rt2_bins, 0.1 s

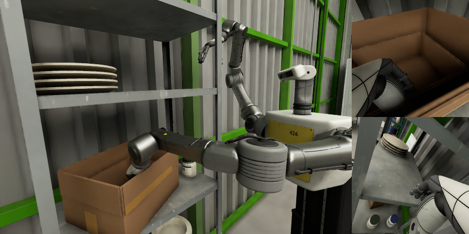R 293 -359 624, 8 7 -99, 100 2 8, 104, tips 9 -10 133, 25 112 135, 7 113 135, -11 113 131. L 710 -100 103, -41 -20 -89, -70 70 17, 16, tips 15 -27 133, 24 -60 134, 6 -60 135, -11 -59 131. Camera 747 580 479, -23 -96 -16, -97 24 -4

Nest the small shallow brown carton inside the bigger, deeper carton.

0 128 128 128 128 128 128 0 128 128 128 128 128 128 128 128 128 128 128 128 128 128 133 128 127 127 211 128 127 128 128 128 128 128 128 128 128 127 128
